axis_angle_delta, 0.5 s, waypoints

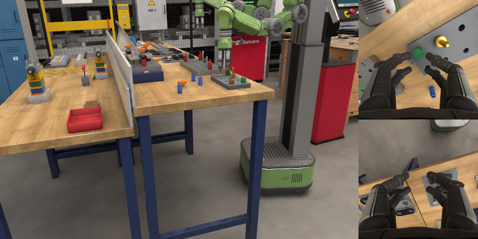R 511 -406 1071, 0 0 -100, 0 100 0, 36, tips 18 -26 146, 18 26 147, -18 26 147, -18 -26 147. L 442 383 942, 0 0 -100, 25 97 0, 29, tips 18 22 147, 18 -23 147, -18 -22 147, -18 23 147. Base. Camera 666 1796 1225, 1 -93 -37, -100 0 -4

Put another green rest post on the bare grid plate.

right position: 0.0 0.0 0.0; gripper: 3.5; thumb: 0.0 0.0 0.1; index: 0.0 0.0 0.0; middle: 0.0 0.0 0.0; ring: 0.0 0.0 0.0
left position: 0.0 0.0 -2.0; rotation: 0.13 0.10 0.99 0.9; gripper: 0.3; thumb: 0.0 -2.0 -0.7; index: 0.0 2.8 -1.1; middle: 0.0 2.6 -1.0; ring: 0.0 -2.7 -1.0
base: 0.0 0.0 0.0
